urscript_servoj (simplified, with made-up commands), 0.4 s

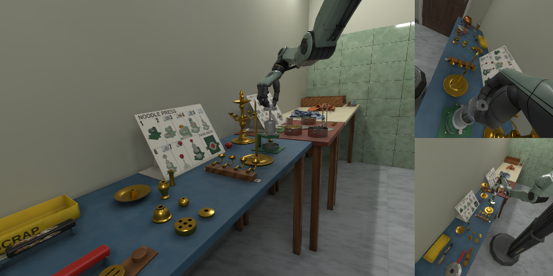R joints 47 47 51 36 -110 -104, 565 -370 247, 0 -1 -100, 41 91 -1, 26, tips 20 29 149, 31 74 150, 8 74 150, -14 51 67. Torso joints 765. Base. Camera 10 646 357, 69 -69 -23, -72 -69 -8
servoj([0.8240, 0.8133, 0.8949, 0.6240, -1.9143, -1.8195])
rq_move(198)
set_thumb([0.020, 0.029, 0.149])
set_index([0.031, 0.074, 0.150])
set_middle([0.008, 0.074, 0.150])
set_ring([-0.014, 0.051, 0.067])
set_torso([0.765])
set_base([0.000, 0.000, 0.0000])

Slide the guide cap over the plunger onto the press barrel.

servoj([0.8234, 0.8200, 0.7922, 0.6066, -1.8343, -1.8779])
rq_move(230)
set_thumb([0.022, 0.056, 0.141])
set_index([0.028, 0.061, 0.145])
set_middle([0.008, 0.061, 0.144])
set_ring([-0.013, 0.051, 0.068])
